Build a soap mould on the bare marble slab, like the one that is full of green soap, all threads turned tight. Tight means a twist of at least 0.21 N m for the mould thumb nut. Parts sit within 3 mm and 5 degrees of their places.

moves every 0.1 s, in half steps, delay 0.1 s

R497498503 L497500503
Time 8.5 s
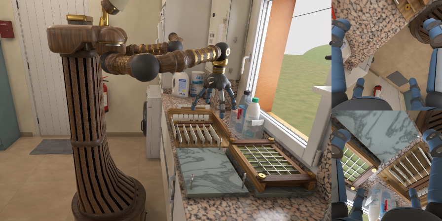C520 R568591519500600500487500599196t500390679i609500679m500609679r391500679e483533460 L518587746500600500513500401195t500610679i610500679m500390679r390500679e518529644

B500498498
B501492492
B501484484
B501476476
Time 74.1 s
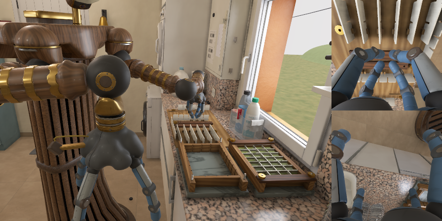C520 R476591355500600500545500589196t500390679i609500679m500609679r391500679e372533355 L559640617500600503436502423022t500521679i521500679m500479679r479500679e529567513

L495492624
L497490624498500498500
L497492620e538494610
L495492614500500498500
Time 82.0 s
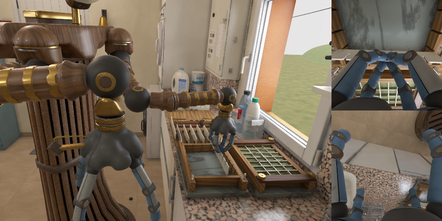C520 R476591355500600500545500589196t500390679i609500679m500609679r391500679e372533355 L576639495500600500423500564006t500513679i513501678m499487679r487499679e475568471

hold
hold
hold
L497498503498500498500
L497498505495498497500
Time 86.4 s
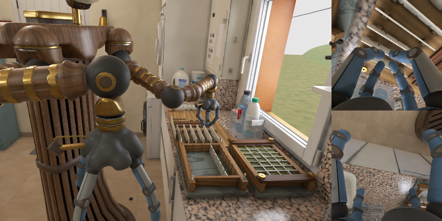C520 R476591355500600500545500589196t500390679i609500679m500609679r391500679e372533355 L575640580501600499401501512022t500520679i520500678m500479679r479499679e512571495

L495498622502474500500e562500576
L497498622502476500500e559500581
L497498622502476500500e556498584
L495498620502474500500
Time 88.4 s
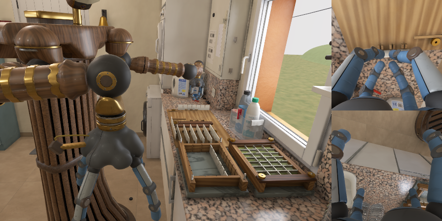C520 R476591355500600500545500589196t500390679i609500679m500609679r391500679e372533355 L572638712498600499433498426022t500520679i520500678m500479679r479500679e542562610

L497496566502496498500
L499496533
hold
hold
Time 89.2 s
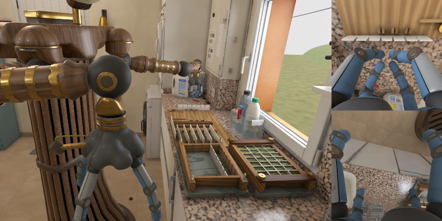C520 R476591355500600500545500589196t500390679i609500679m500609679r391500679e372533355 L572638724500600500435500424022t500520679i520500678m500479679r479500679e534561627

hold
L497496497
L497496495
hold
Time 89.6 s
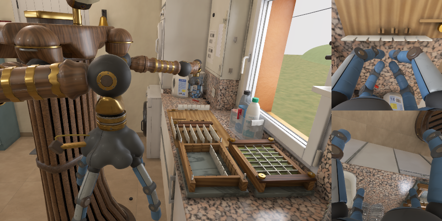C520 R476591356500600500545500589196t500390679i609500679m500609679r391500679e372533355 L572638723500600500435500424022t500520679i520500678m500479679r479500679e534561627

hold
hold
L499514486
L500534473e511518469
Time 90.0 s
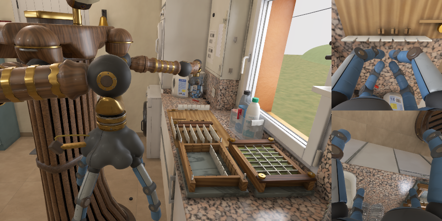C520 R476591356500600500545500589196t500390679i609500679m500609679r391500679e372533355 L572638723500600500435500424022t500520679i520500678m500479679r479500679e535561627

L499554469e511524467
L499560476
L497556486
L497542497
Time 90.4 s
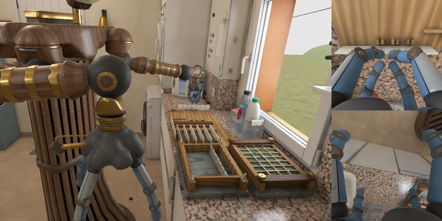C520 R476591355500600500545500589196t500390679i609500679m500609679r391500679e372533355 L572650717500600500435500424022t500520679i520500678m500479679r479500679e536567621

L498532500
L496526499
L498512498
L498502498
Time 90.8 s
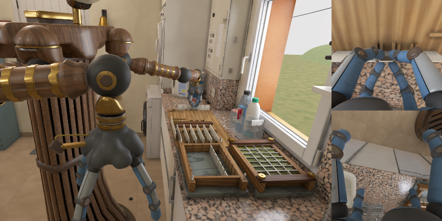C520 R476591356500600500545500589196t500390679i609500679m500609679r391500679e372533355 L572657717500600500435499424022t500520679i520500678m500479679r479500679e535571622

hold
hold
Lt500498500i498500500m500503500r503500500
Lt500495500i496500500m500505500r505500500
hold
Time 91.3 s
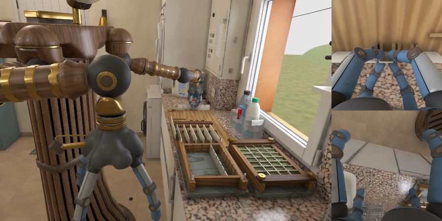C520 R476591355500600500545500589196t500390679i609500679m500609679r391500679e372533355 L572658717500600500435500424021t500520679i520500679m500479679r479500679e535572622

Lt500495500i496500500m500505500r506501500
Lt500495500i496500500m500505500r506501500
Lt500495500i496500500m500505500r506500500
Lt500501500i495500500m500501500r501500499
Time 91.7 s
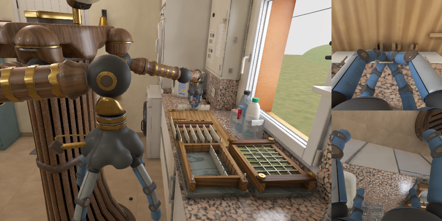C520 R476591355500600500545500589196t500390679i609500679m500609679r391500679e372533355 L572657717500600500435500424010t500515679i516500679m500485679r485500680e535572622

Lt500498499i498500499m501503498r504501498
Lt500495497i495500496m501508495r509501495
Lt500491496i492499495m501511494r512501494
L498494498
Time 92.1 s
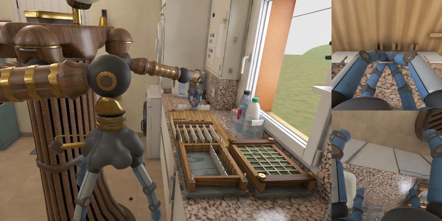C520 R476591355500600500545500589196t500390679i609500679m500609679r391500679e372533355 L572657717500600500435500424008t500514679i514501679m499486679r486499680e535572622

L498478498t500493496
L498460490r510502494
L495450458e530480442
L490448422e543482402
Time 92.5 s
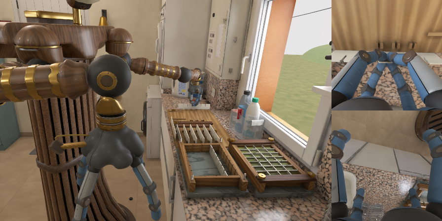C520 R476591356500600500545500589196t500390679i609500679m500609679r391500679e372533355 L572654717500600500435500424006t500513679i513501678m499487679r487499679e536570620

L491456395500502502500e542492380
L487466382e535498375
L487474380498502502500i493498496r510503495e526498373
L485478380498504502500e519496375
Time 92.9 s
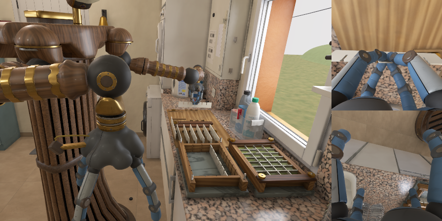C520 R476591355500600500545500589196t500390679i609500679m500609679r391500679e372533355 L571645696501600501435501424006t500513679i513501678m499487679r487499679e545567596

L487478382498504502500
L487480382498506502500
L487484380498508502500e494504382
L488484377498510502500e488498384
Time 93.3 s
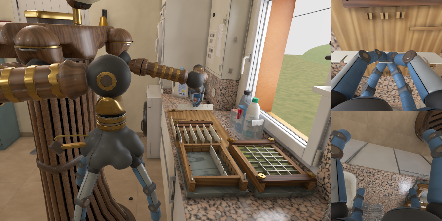C520 R476591355500600500545500589196t500390679i609500679m500609679r391500679e372533355 L568640671501600501432501427006t500513679i513501678m499487679r487499679e547568569

L491484379498514502500e482494385
L491488379498520502500
L491490379497530503500
L491492381497540503500r510504494e461504392
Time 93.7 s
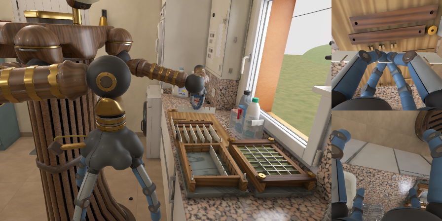C520 R476591355500600500545500589196t500390679i609500679m500609679r391500679e372533355 L566637644501600501425501434006t500513679i513501678m499487679r487499679e542567543

L489494381498552500500e453506394
L489494379498558500500e445508394
L491494381498552502500e440508399
L494494382498542502500e435506404
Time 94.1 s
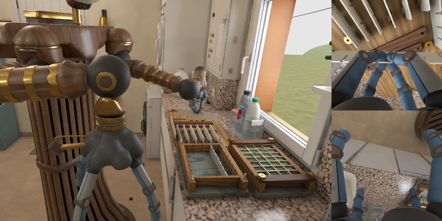C520 R476591355500600500545500589196t500390679i609500679m500609679r391500679e372533355 L564635618501600501406501466006t500513679i513501678m499487679r487499679e532569519

L496496382498536502500e432502411
L498496382498532500500
L500498383498530500500
L500496383498530502500e424498427
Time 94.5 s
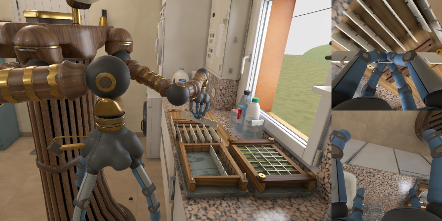C520 R476591355500600500545500589196t500390679i609500679m500609679r391500679e372533355 L563634591501600501400501494006t500513679i513501678m499487679r487499679e516570498

L500498383498528502500e423494433
L500498383498528500500i493497496m500509496r510505495e420494436
L500498383498528500500e422496444
L500498383498528500500e426496453
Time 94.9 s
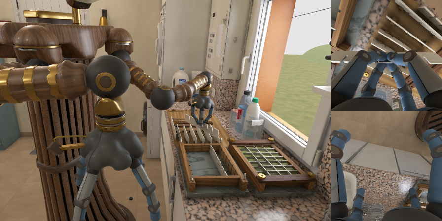C520 R476591355500600500545500589196t500390679i609500679m500609679r391500679e372533355 L563634565500600501401500516006t500513679i513501678m499487679r487499679e498570483

L500498383498526500500e427498459
L500498383498526500500e430498465
L500500383498526500500e433494468
L502500383498526500500e438494473
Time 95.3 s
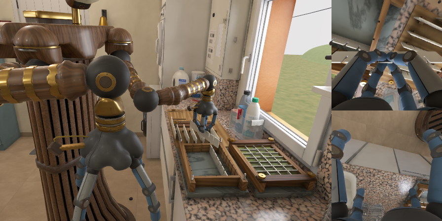C520 R476591355500600500545500589196t500390679i609500679m500609679r391500679e372533355 L563634538500600501407500536006t500513679i513500678m499487679r487500679e481569474

L502502385498526500500e446492478
L500502385498528500500
L501504387498526498500
L501506395498522498500
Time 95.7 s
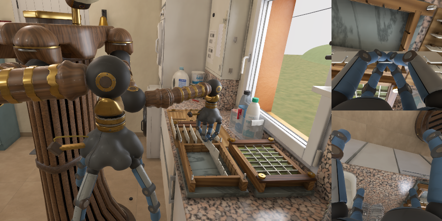C520 R476591355500600500545500589196t500390679i609500679m500609679r391500679e372533355 L563634512499600501416499554006t500513679i513500678m499487679r487500679e469568469

L500514426498516498500t499493496m502508495e478502495
L501520461498510500500e491502498
L501514487
L500504500
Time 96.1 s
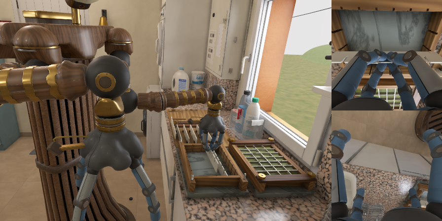C520 R476591355500600500545500589196t500390679i609500679m500609679r391500679e372533355 L563637494500600501423499564006t500513679i513501678m499487679r487500679e463569467

hold
hold
hold
hold
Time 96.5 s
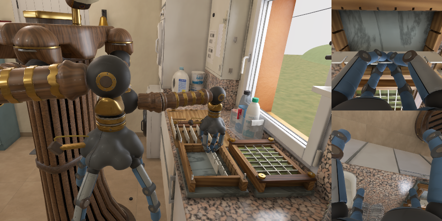C520 R476591355500600500545500589196t500390679i609500679m500609679r391500679e372533355 L563638494500600500423500564006t500513679i513500678m499487679r487500679e463569467

L499500504
L499500506
hold
hold
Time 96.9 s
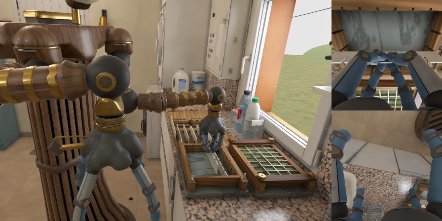C520 R476591355500600500545500589196t500390679i609500679m500609679r391500679e372533355 L563638494500600500423500564006t500513679i513500678m499487679r487500679e463569467

L499498504
hold
L499500504500500498500
L499504504501502496500
L498506502503502495500
L498506502
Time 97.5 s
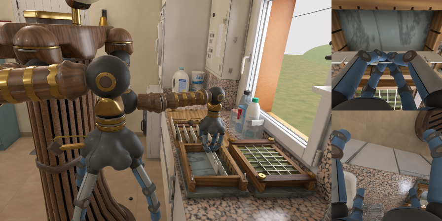C520 R476591355500600500545500589196t500390679i609500679m500609679r391500679e372533355 L563639495501600500424500565006t500513679i513500678m499487679r487500679e462570467

L498506502
L498510502
L498512502
L499514504
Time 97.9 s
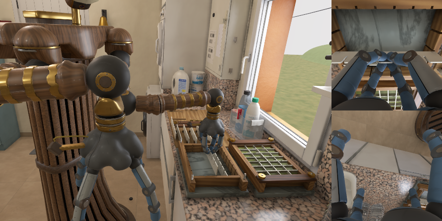C520 R476591355500600500545500589196t500390679i609500679m500609679r391500679e372533355 L563641495502600502424501565006t500513679i513500678m499487679r487500679e461572467

L499520504
L498528502
L498534502
L498538502e503514505
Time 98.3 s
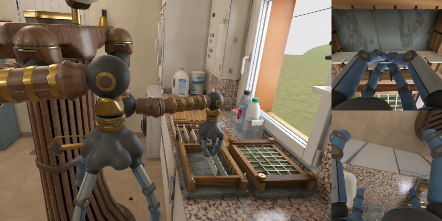C520 R476591355500600500545500589196t500390679i609500679m500609679r391500679e372533355 L563646495502600502424500565006t500513679i513500678m499487679r487500679e461574468

L499534504
L501522504t499493496i494498497m503508496r511505494
L498512502t499493496
Lt499493496
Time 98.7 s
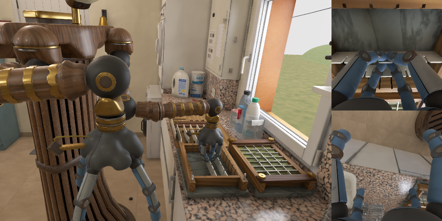C520 R476591355500600500545500589196t500390679i609500679m500609679r391500679e372533355 L563653495502600502424500565006t500513679i513500678m499487679r487500679e461577469

Lt499493496
Lt499493496
Lt499493496
Lt499496498i497499498m501504498r506503497
Lt500499500i499500500m500501500r501500500
L499498504t500501500i501500500m500499500r499500500
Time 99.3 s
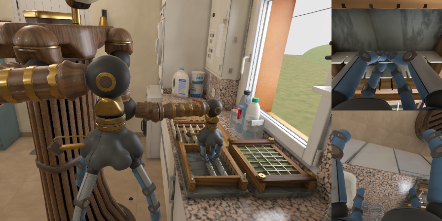C520 R476591355500600500545500589196t500390679i609500679m500609679r391500679e372533355 L563653494502600501424501565008t500514679i514501678m499486679r486499680e460578469

Lt500502500i502500500m500498500r498500500
Lt500502499i502500499m501498499r498501499
Lt500503500i503499500m501497500r497501500
Lt500506500i507499501m501493500r493501500
Li506499501m501494500r494501500
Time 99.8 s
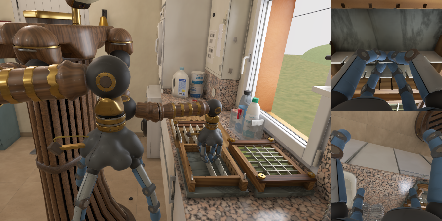C520 R476591355500600500545500589196t500390679i609500679m500609679r391500679e372533355 L563653495502600502424501565013t500517679i516501678m499484679r483500679e461578469

Li504500501m501496500r496500500
Li501500500r499500500
hold
L500498502
L500486502
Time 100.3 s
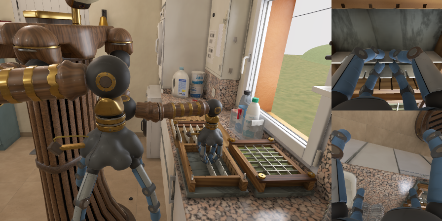C520 R476591355500600500545500589196t500390679i609500679m500609679r391500679e372533355 L563653495502600502424501565022t500521679i521500679m500479679r479500679e460578469

L498462502
L490448521500492500500
L478452556500474500500e501478494
L467468588500454500500e501478494
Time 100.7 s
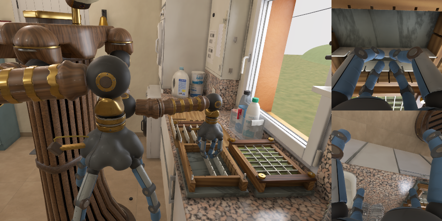C520 R476591355500600500545500589196t500390679i609500679m500609679r391500679e372533355 L562645497502600502421501561022t500521679i521500679m500479679r479500679e460575468

L460482603500432500500e510482498
L458492612500416502500e516488500
L456496615498412502500e525488502
L456496613500412502500e532486505
